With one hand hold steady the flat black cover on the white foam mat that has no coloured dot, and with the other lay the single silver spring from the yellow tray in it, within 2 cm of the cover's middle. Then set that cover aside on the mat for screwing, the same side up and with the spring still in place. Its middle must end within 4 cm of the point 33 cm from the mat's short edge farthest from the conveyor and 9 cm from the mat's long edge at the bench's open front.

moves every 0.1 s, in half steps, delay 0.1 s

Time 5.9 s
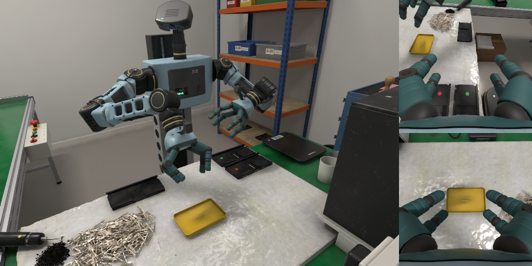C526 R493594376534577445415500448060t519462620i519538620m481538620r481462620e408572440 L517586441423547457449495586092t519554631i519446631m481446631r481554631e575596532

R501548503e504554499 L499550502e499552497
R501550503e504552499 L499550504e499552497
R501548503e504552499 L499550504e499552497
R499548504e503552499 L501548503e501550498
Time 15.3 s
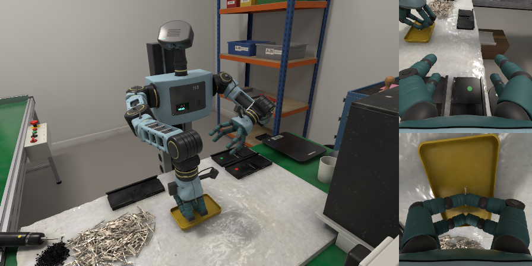C526 R489623374501600498545498411000t519496609i519505609m481506609r481494609e446576438 L517603441423547457449495586092t519554631i519446631m481446631r481554631e575613531

R499464504
R498470506
R500480506t500502499i500497498m500496497r500504497
hold
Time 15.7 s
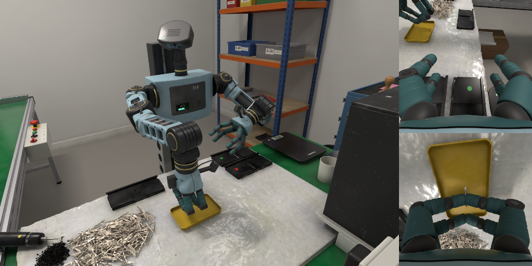C526 R489618374501600498545498411000t519497608i519505608m481506609r481495609e448573439 L517603441423547457449495586092t519554631i519446631m481446631r481554631e575613531

R499496504
hold
hold
R495496509
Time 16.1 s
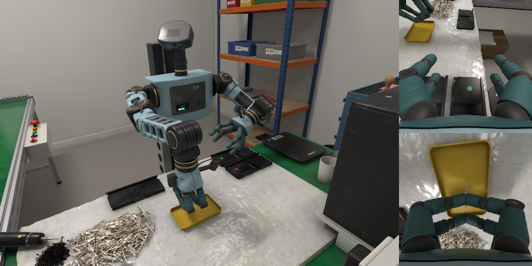C526 R489617374501600498545498411000t519497608i519505608m481506609r481495609e448572439 L517603441423547457449495586092t519554631i519446631m481446631r481554631e575613531

R489492515
R478488526499498502500
R468484540 L497498501
R454484556498496506500 L491500497
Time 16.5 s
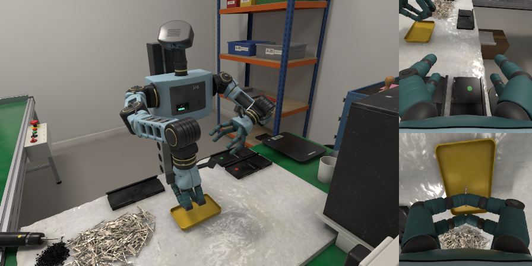C526 R488616375500600498545498411000t519497608i519505608m481506609r481495609e443574438 L517603441423547457449495586092t519554631i519446631m481446631r481554631e575613531

R440482571497496508500 L478500490
R424484580497494509500e380510499 L459502478
R414488581499494510500e380494510 L438504466503502499500e482498477
R402494570501494511500e386490518 L419506453e456488443
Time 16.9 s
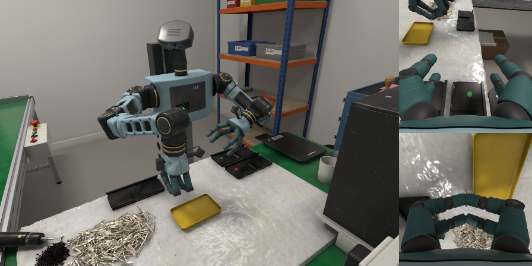C526 R477613386496600494548497412000t519497608i519505608m481506609r481495609e424577436 L513603439423547457449495586092t519554631i519446631m481446631r481554631e573613529

R395498553501494511500 L405508445503500497500
R389500530501496509500 L398508440
R384502507502496507500 L396510439501500496500
R386504487 L399514443
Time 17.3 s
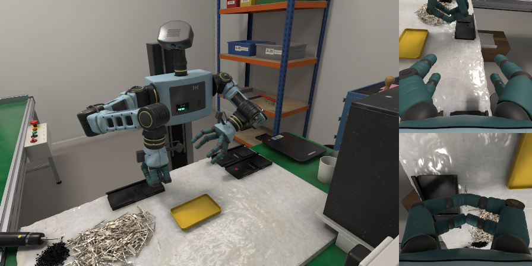C526 R462613394492599493550498414000t519497608i519505608m481506609r481495609e405576440 L500604431423549459450494586092t519554631i519446631m481446631r481554631e565610519

R393504474 L402518446
R407504471 L408522448
R423502472 L411526451
R444500479 L422526457
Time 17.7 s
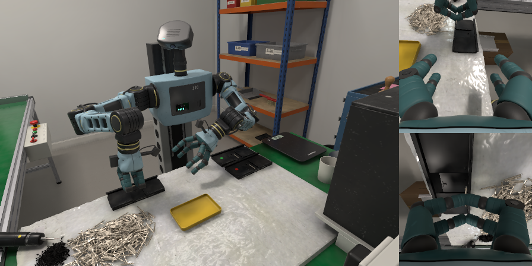C526 R442614390490599494551500414000t519497608i519505608m481506609r481495609e394576444 L482608420423550460450494587092t519554631i519446631m481446631r481554631e553607509

R462500487 L431524462
L448518472
R492498499 L464512482
L482506492
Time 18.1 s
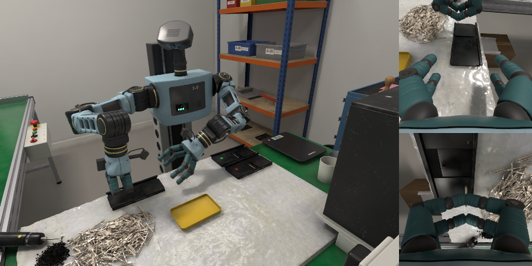C526 R436614387490599494551500414000t519497608i519505608m481506609r481495609e391576446 L471612413423550460450494587092t519554631i519446631m481446631r481554631e542604504

hold
hold
hold
Le505492497
Le518478496
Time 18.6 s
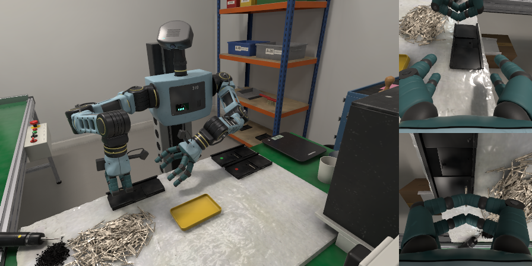C526 R436614387490599494551500414000t519497608i519505608m481506609r481495609e391576446 L469613412424550459450494586092t519554631i519446631m481446631r481554631e540603504

Le532460492
L501498503e537446489
Le535438489
Le529438491
